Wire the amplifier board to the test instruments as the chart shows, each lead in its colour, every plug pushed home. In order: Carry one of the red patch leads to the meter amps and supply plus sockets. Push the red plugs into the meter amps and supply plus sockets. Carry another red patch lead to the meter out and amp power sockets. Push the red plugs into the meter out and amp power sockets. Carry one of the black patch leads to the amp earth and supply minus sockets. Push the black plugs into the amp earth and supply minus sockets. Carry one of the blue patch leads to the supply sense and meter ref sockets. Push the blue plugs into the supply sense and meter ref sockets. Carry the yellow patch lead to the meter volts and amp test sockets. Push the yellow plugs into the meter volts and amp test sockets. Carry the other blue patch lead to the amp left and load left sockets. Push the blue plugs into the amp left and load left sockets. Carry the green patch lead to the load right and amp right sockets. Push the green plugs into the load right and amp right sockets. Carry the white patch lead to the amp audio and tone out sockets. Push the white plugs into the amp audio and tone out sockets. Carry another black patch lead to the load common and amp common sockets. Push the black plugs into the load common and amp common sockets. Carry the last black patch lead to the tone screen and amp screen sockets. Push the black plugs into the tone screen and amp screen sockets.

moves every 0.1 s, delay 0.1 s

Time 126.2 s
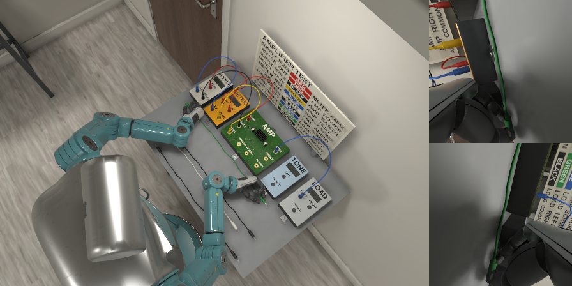C569 R542835320560553440571500571006t515532624i516562625m506543574e494795259 L468835421459553574412500452006t515468624i516439625m507457574e396787376

R497500498500510501500e503490516 L498501498500491500500
R498500499500510500500e503490516 L499500499500491500500
R499500500500510500500e503490517 L500500499500491500500
R499500500500509500500e504490515 L500500500500492500500
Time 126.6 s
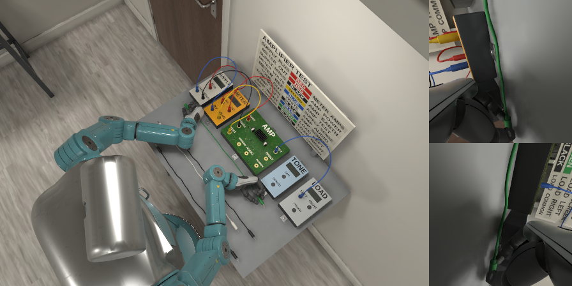C569 R541835318550553431581500559006t515532624i516562625m506544575e496790266 L467835420449553568420500440006t515468624i516439625m507457574e401789374

R499501500500501500500 L500501499500500500500
R500503500500493500500e511501490 L499503499500508500500
R500503499500493501500 L499503499500507500500
R500502499e507498496 L500502500
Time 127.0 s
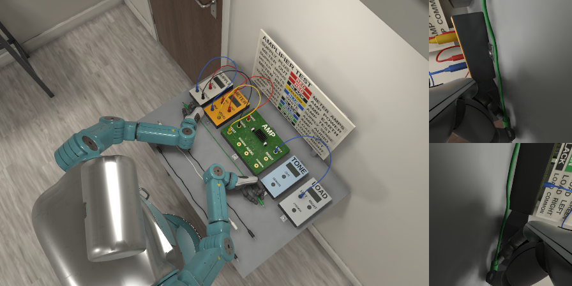C569 R540836319551552432580500560006t515532624i516562625m506544575e499789268 L467836420451553569419500442006t515468624i516439625m507457574e401789373

R500502500e504497500
R500502500500500500500 L500502500t500499500
hold
hold
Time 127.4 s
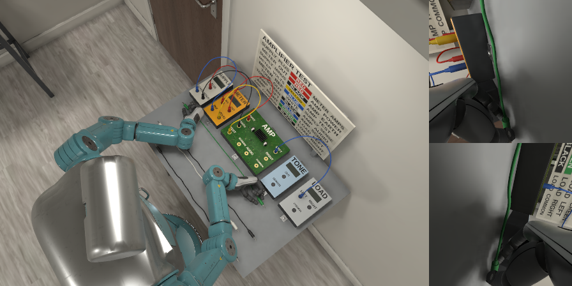C569 R540836319552553432580500561006t514532624i515562625m506544575e501788267 L467836420451553569418500443005t515468624i515439625m507457574e401789374

Rt501506500i501496501 Lt500495500i500504500
hold
Ri501495500 Lt501495500
Rt500501499i500495499 Lt500499500
Rt500505498i501492497m500500499 Lt501495498i501506498m500500499
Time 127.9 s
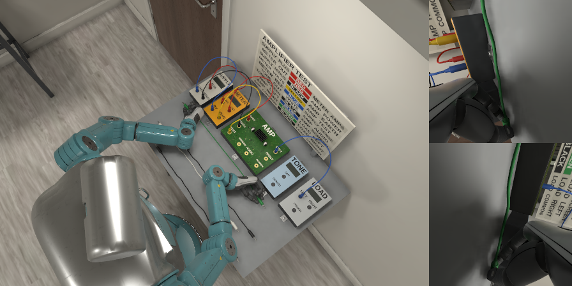C569 R540836319552553433580500561001t515536625i516560626m506544575e501788267 L467836420452553569418500443001t515465625i516440626m507457574e401789374

Rt501510497i502487496m500500497 Lt502490496i502511496m500500497
Rt502514496i503484495 Lt502487495i503514495
Rm500500497 Lt501488496i502513495m500500497
Rm500500497 L499502500m500500497
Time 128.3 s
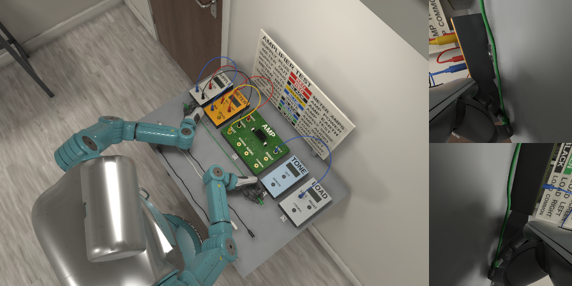C569 R541836319552553433580499561000t515537624i516559626m506544572e501788267 L467836420452553570418500443000t515463624i516441625m507456572e401789374

Rm500500497 Lm500500497
Ri502485494m500500497 Lm500500497
hold
Rm500500497 Lm500500497
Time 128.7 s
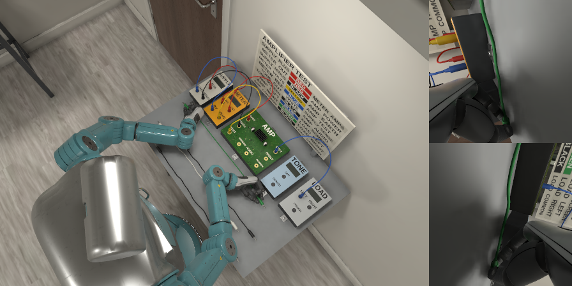C569 R541836319552553433580499561000t515537624i516558626m506544569e501788267 L467836420452553569418500443000t515463624i516441625m507456568e401789374

R500497499501500501500 L500497499499500500500
R501488499503500503500m500500497e511498493 L500488499497500498500m500500497
R504477498505501505500t501511496i502488496m500500497e518496488 L503476498494500496500t501491497i502510497m500500497
R508467496509501507500t501507498i502492498 L507466495490499494500t501495498i501506498m500499498
